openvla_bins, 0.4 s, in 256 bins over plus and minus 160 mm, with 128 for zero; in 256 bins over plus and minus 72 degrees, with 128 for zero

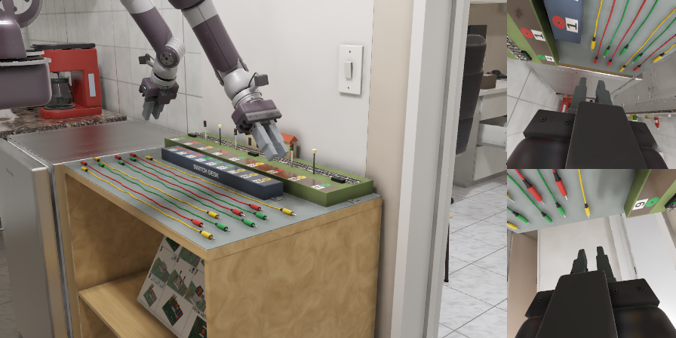R 49 -36 1149, 44 83 -33, 78 -18 60, 21. L -299 -161 1555, -37 66 66, -78 16 -60, 21. Base. Camera 408, -1 -96 -27

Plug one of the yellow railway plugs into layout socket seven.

129 157 135 128 128 128 57 129 156 135 128 128 128 56 128 128 128
